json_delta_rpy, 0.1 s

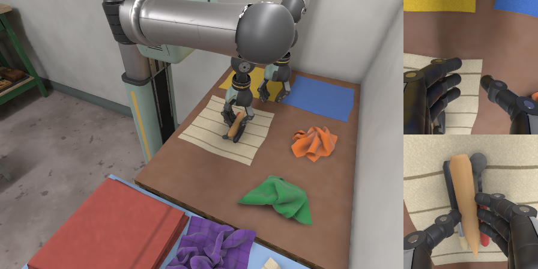R 314 -60 850, 0 -1 -100, -100 3 0, 19, tips 0 -21 145, 23 14 146, 0 15 147, -23 17 146. L 397 97 879, 1 0 -100, 100 1 1, 24, tips 0 22 145, 23 -20 146, 0 -20 146, -23 -20 146. Base. Camera 510 -705 1429, -34 63 -70, 89 45 -2

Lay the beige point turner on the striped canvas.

{"right": {"position": {"x": -0.1, "y": 0.0, "z": -1.9}, "grip": 0.03}, "left": {"grip": 0.20}}
